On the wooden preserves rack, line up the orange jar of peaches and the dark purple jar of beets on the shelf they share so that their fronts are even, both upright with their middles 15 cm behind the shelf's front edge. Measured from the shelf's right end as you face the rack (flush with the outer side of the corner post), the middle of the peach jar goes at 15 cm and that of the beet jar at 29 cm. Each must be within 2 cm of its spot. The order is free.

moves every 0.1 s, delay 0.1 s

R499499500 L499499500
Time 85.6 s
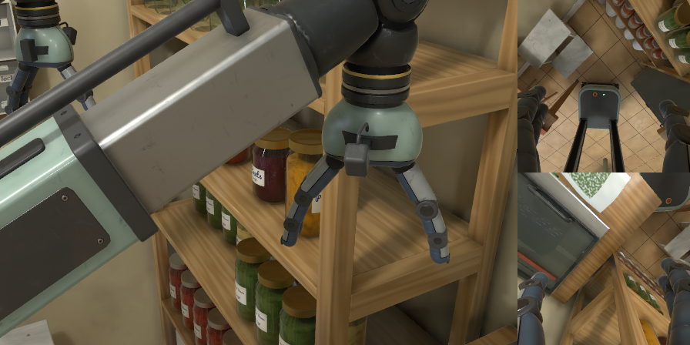C526 R520579371500600500404500529126t500425646i512574647m488574647e500528361 L414578461500600500596500471126t500575645i512426647m488426647e400527442

R497500501499499499500
R494501503497496496500
R488504507495493493500
R482506510492489490500
R476509513490486488500
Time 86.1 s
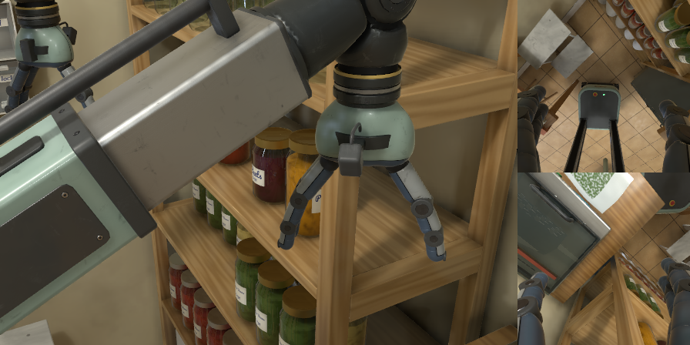C526 R518580373505600497403505524126t500425646i512574647m488574647e494530364 L414578461500600500596500471126t500575645i512426647m488426647e400526442

R472510514489484486500
R470512515488484486500
R469512515487483486500
R470512517487483486500
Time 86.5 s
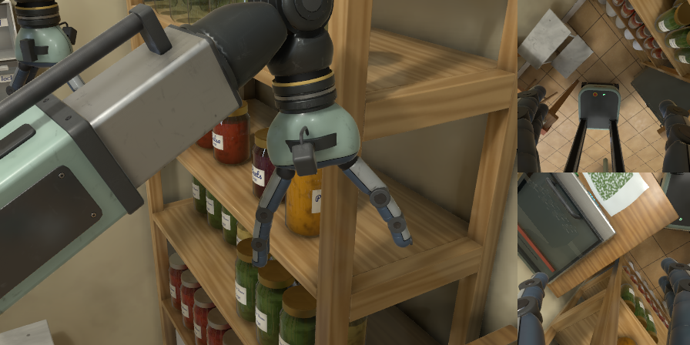C526 R510583377522597487403523505126t500425646i512574647m488574647e476536372 L414578461500600500596500471126t500575645i512426647m488426647e400526442

R471511517487483486500
R473510518487483486500
R474510518487483487500
R476509520487483487500
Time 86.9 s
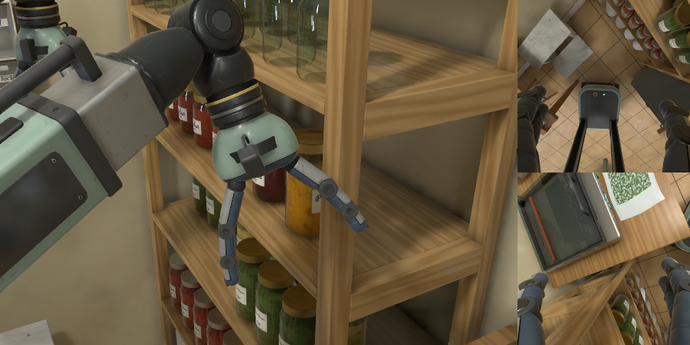C526 R502587381538590479408536485126t500425646i512574647m488574647e463541377 L414578461500600500596500471126t500575645i512426647m488426647e400526442

R478509521487483487500
R480508523487483486500
R481507524487483486500
R483507525488483486500
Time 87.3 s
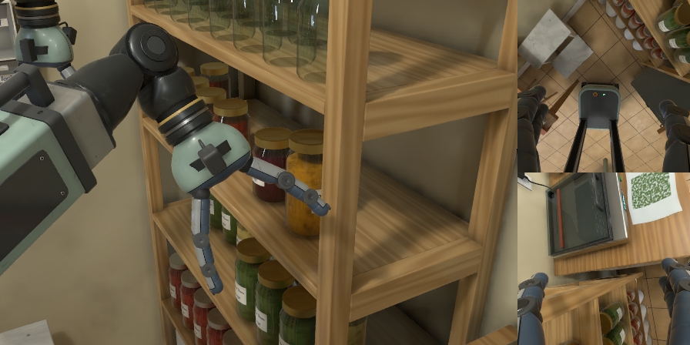C526 R495590388556579476419545461126t500425646i512574647m488574647e448549383 L414578461500600500596500471126t500575645i512426647m488426647e400526442

R484507526488483486500
R486507527488483486500
R487506529488482486500
R488506530488482486500
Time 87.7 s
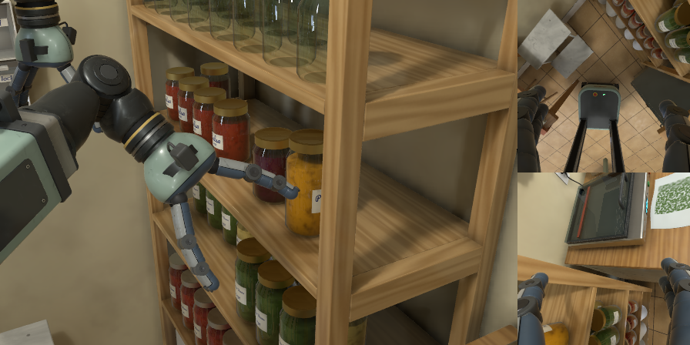C526 R490592397572565478437550441126t500425646i512574647m488574647e437558388 L414578461500600500596500471126t500575645i512426647m488426647e400526442

R488507530488482486500t500501500i500499500m500499500
R489508530488483486500t500512500i500488500m500488500
R490508529488483486500
R492508529488483486500t500508500i500495500m500495500
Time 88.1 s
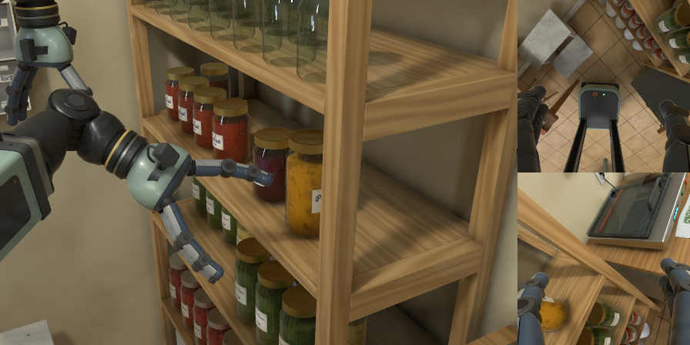C526 R486595408587548487462548421118t500431646i512567647m488567647e426569392 L414578461500600500596500471126t500575645i512426647m488426647e400526442

R493508529488483486500t500507502i500496501m500496501
R494508528488483486500t500500499i500498500m500498500
R495508528488482486500t500500499
R497508527488482486500t500499499i500501499m500501499
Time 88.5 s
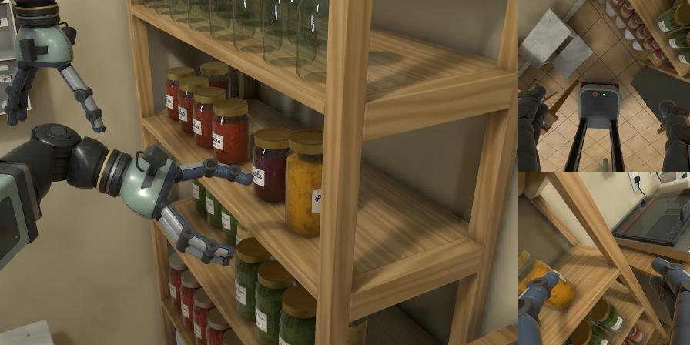C526 R484597418595532499485540410106t500438646i512561648m488561648e421578394 L414578461500600500596500471126t500575645i512426647m488426647e400526442

R499508526487482486500t500514502i500490501m500490501
R501508526488483486500t500501501i500500499m500500499
R503508525488483486500t500510501i500492501m500492501
R505508525488482486500t500493498i500505499m500505499
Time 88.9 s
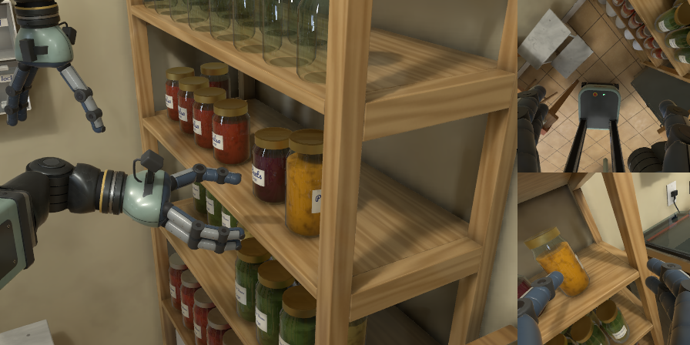C526 R484599426597519513507529405095t500444647i512556648m488556648e420585394 L414578461500600500596500471126t500575645i512426647m488426647e400526442

R507507525488482486500
R509506525488482487500i500505499m500505499
R511506525489483488500
R510505521491486490500
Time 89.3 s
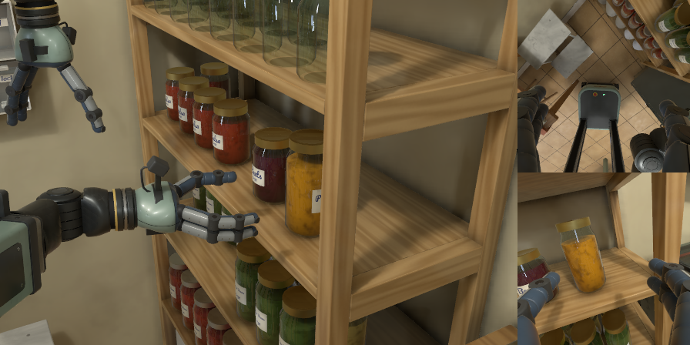C526 R486601435595506531530513405105t500439646i512560647m488560647e423593392 L414578461500600500596500471126t500575645i512426647m488426647e400526442

R508504517493489492500
R505502511495493495500
hold
hold
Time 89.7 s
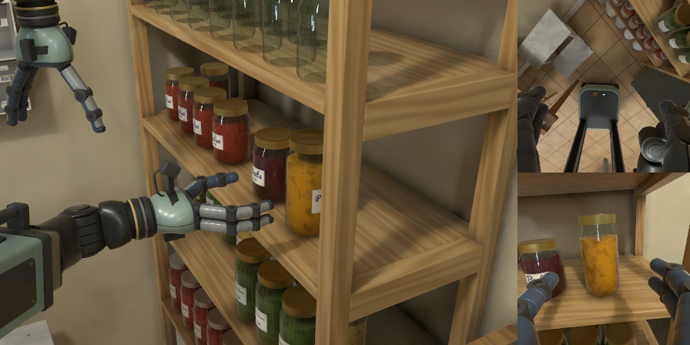C526 R489603442590500543543501410106t500438645i512561647m488561647e427597392 L414578461500600500596500471126t500575645i512426647m488426647e400526442

R500499500
hold
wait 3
R500498500
hold
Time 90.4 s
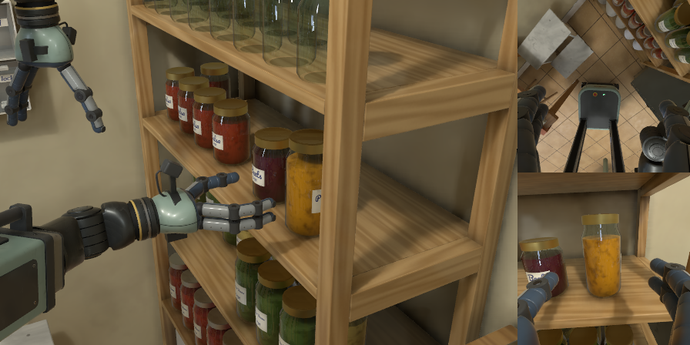C526 R489603442590500544544500410106t500438645i512561647m488561647e428597392 L414578461500600500596500471126t500575645i512426647m488426647e400526442

hold
hold
R508499504
R517500510t500507500i500495500m500495500
R529502517
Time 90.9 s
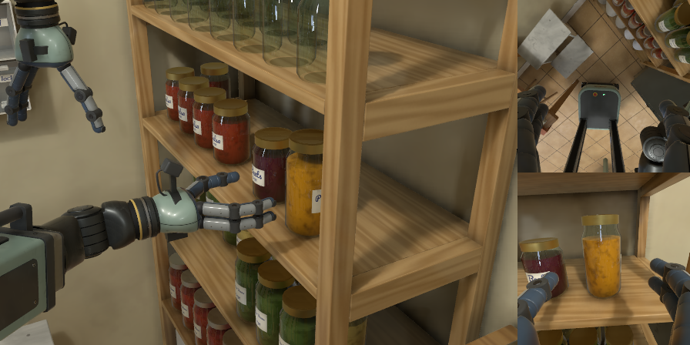C526 R490603443590500544544500410106t500438645i512561647m488561647e430597393 L414578461500600500596500471126t500575645i512426647m488426647e400526442

R538505522i500495500m500495500
R543505524t500502501
R543504523t500512501i500490501m500490501
R536501519t500501501i500496501m500496501
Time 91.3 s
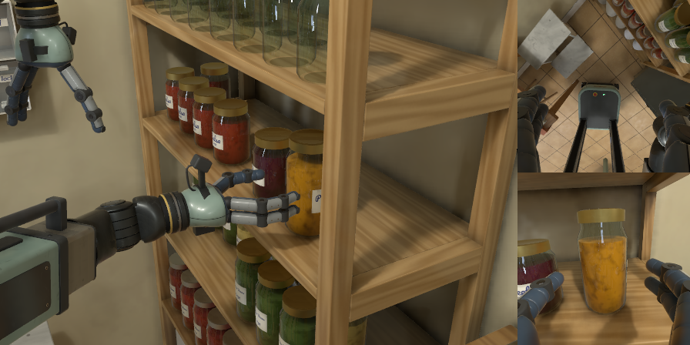C526 R503604450590500544544500410094t500444646i512556647m488556647e441599401 L414578461500600500596500471126t500575645i512426647m488426647e400526442

R526500514t500511500i500488500m500488500
R515500508t500494499i500504499m500504499
hold
R502499501
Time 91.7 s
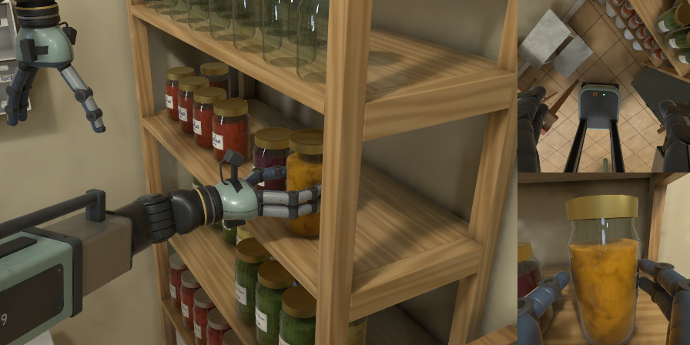C526 R511605454590500544544500410083t500450646i512549647m488549647e447599405 L414578461500600500596500471126t500575645i512426647m488426647e400526442

hold
Ri500501500m500501500
hold
R501499501
R504499503
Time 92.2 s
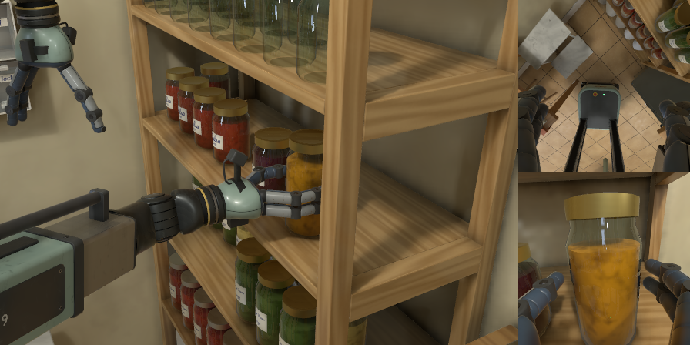C526 R511605455590500544544500410093t500444645i512555646m488555646e447599405 L414578461500600500596500471126t500575645i512426647m488426647e400526442

R506499503t500513500i500487500m500487500
hold
R502499501i500488500m500488500
Rt500505500i500501500m500501500
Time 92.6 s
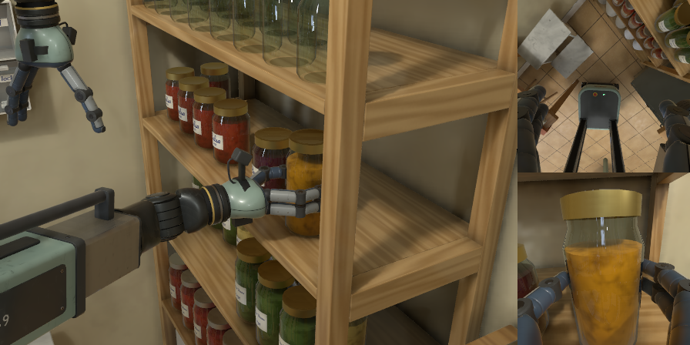C526 R513605455590500544544500410075t500454646i512546646m488546646e448599406 L414578461500600500596500471126t500575645i512426647m488426647e400527442

Rt500499500i500495500m500495500
Rt500512499i500484499m500484499
Rt500525496i500473497m500473497
Rt500529494i500473496m500473496
R499496501t500534493i500470495m500470495
R499491501t500534492
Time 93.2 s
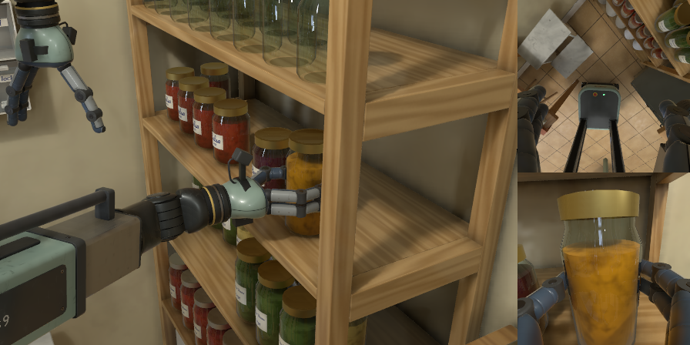C526 R513605455590500544544500410071t500455645i512544646m488544646e448599406 L414578461500600500596500471126t500575645i512426647m488426647e400526442

R499486501
R499482500
R499483499
R499487499 L499499499
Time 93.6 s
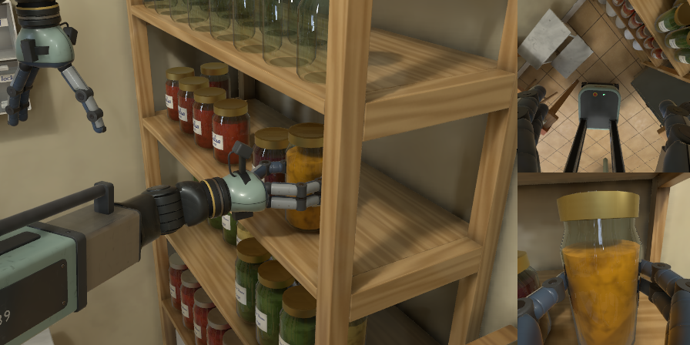C526 R513601456590500544544500410071t500455645i512543647m488543647e448596406 L414578461500600500596500471126t500575645i512426647m488426647e400526442

hold
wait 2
R499497499
hold
hold
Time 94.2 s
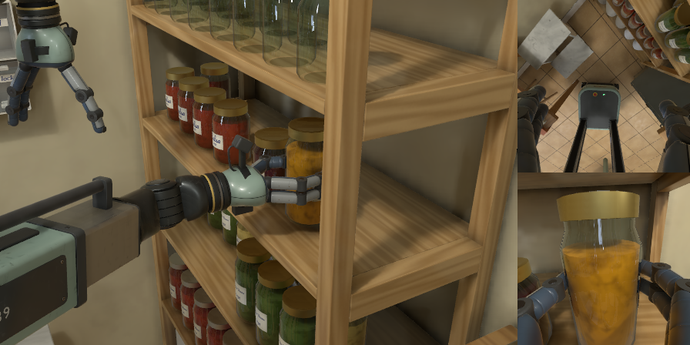C526 R513600456590500544544500410071t500455645i512543647m488543647e448595406 L414579461500600500596500471126t500575645i512426647m488426647e400527442

R498497499
R498497498
hold
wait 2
R509497499
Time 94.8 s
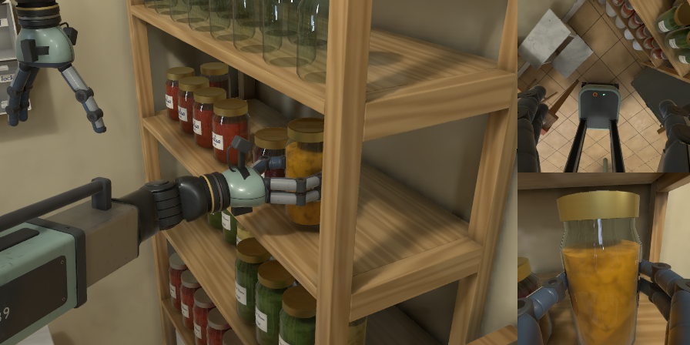C526 R513600455590500544544500410071t500455645i512543647m488543647e448595406 L414579461500600500596500471126t500575645i512426647m488426647e400527442

R520497499
R534497498
R541497497
R540499496
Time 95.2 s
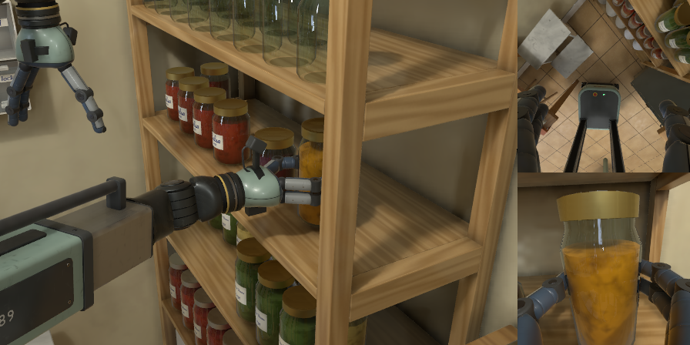C526 R520600455590500544544500410071t500455645i512543647m488543647e453595406 L414579461500600500596500471126t500575645i512426647m488426647e400527442

R533501497
R521505498
R511508499
R504509499
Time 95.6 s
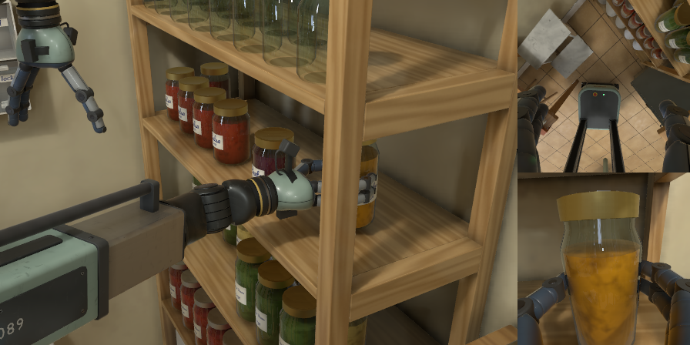C526 R532602455590500544544500410071t500455645i512543647m488543647e464597407 L414579461500600500596500471126t500575645i512426647m488426647e400527442

R500509499
R499505499
hold
hold
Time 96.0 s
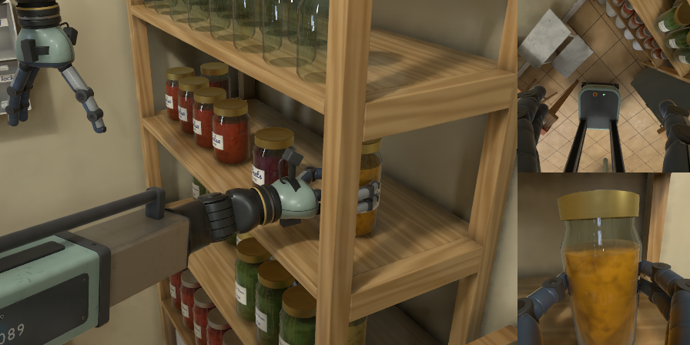C526 R532605455590500544544500410071t500455645i512543647m488543647e464599407 L414578461500600500596500471126t500575645i512426647m488426647e400527442

hold
R499497500
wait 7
Rt500532493i500472495m500472495
R499499500t500516499i500486499m500486499
Rt500499500i500501500m500501500
Rt500498500i500502500m500502500
Rt500498500i500502500m500502500
Ri500501500m500501500
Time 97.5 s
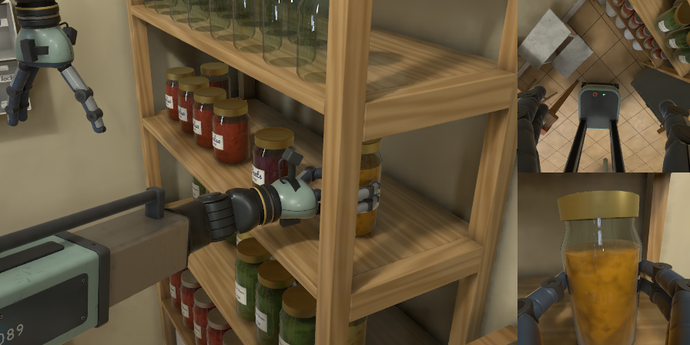C526 R532605455590500544544500410077t500452645i512546647m488546647e464599407 L414578461500600500596500471126t500575645i512426647m488426647e400527442

Rt500499500i500501500m500501500
R494500499t500487500i500513500m500513500
R485501498t500485500i500515500m500515500
R471501497500499500500t500488500
R457501496
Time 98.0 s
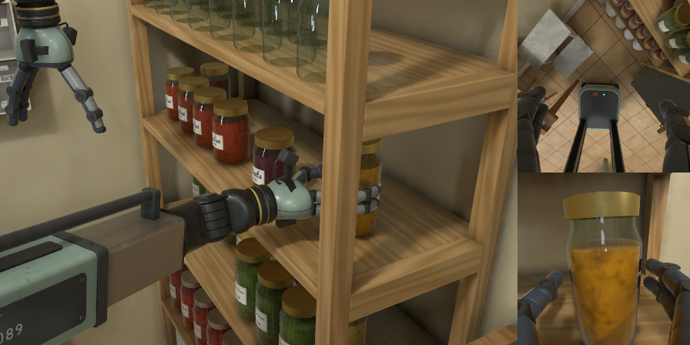C526 R528605454590500544544500410103t500439646i512559647m488559647e461600406 L414578461500600500596500471126t500575645i512426647m488426647e400527442

R446501497500499500500
R439502499500499500500
R437502505500499500500
R437503512500499500500
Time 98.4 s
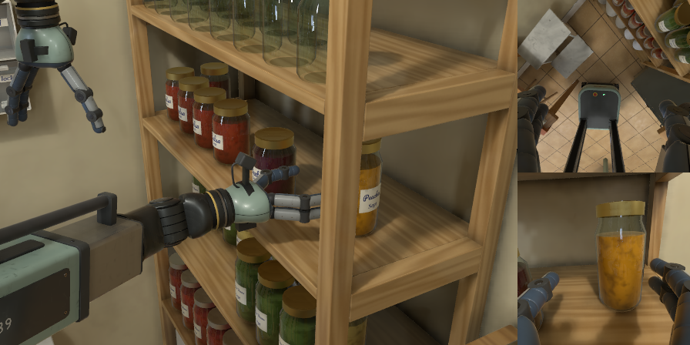C526 R512606454589500545545500411105t500438646i512561647m488561647e449600404 L414578461500600500596500471126t500575645i512426647m488426647e400527442

R439504523500499500500
R443504532500499500500
R450504538500499500500
R458503540500499500500
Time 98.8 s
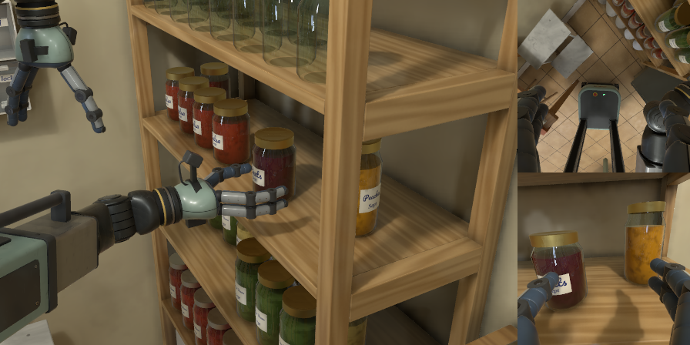C526 R492607461589500546546500411106t500438646i512561647m488561647e433601408 L414578461500600500596500471126t500575645i512426647m488426647e400527442

R467501535
R476500527
R485499517
R492499509500499500500
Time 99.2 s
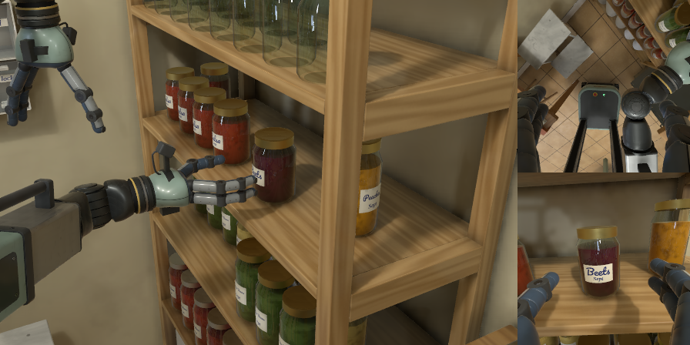C526 R481608473588500547547500412106t500438646i512561647m488561647e423602420 L414578461500600500596500471126t500575645i512426647m488426647e400527442

hold
hold
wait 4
R501499500
hold
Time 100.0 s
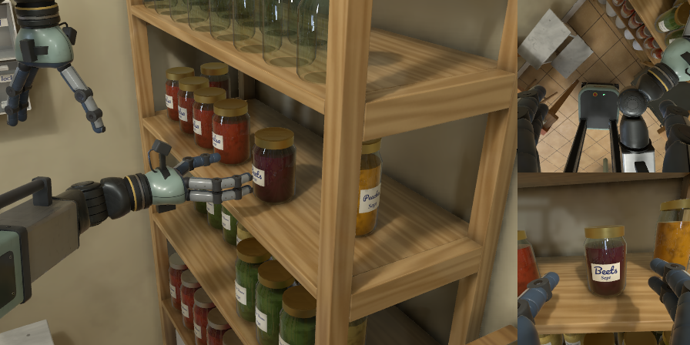C526 R480608474588500548548500412106t500438646i512561647m488561647e423602420 L414578461500600500596500471126t500575645i512426647m488426647e400527442

hold
hold
R501499500
R506500503
R514500507t500506500i500495500m500495500
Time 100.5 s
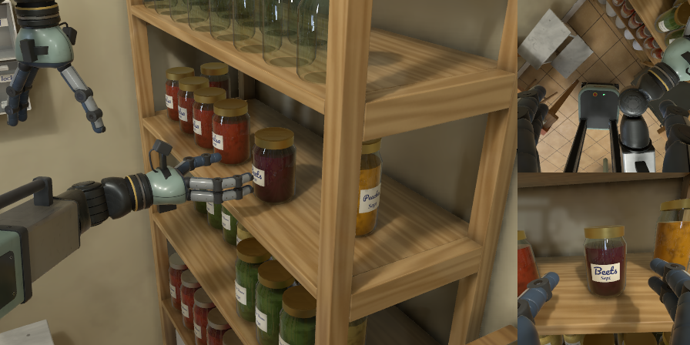C526 R480608474588500548548500412106t500438646i512561647m488561647e423602420 L414578461500600500596500471126t500575645i512426647m488426647e400527442

R524502512
R532503515i500495500m500495500
R536503517i500497500m500497500
R535502517t500498500i500499500m500499500
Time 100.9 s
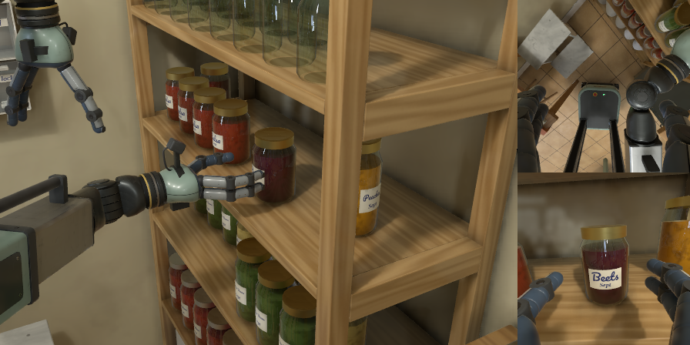C526 R488609478588500548548500412095t500444646i512556647m488556647e431603426 L414578461500600500596500471126t500575645i512426647m488426647e400527442

R529501514t500505501i500494501m500494501
R522500510t500501500i500499500m500499500
R512499506t500507500i500493500m500493500
Rt500499499i500502499m500502499
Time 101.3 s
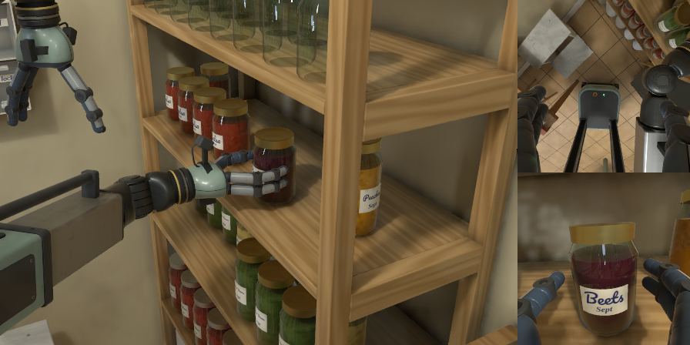C526 R498610482588500548548500412090t500446646i512553647m488553647e438604430 L414578461500600500596500471126t500575645i512426647m488426647e400527442

Ri500502500m500502500
R500499500
Rt500498500
hold
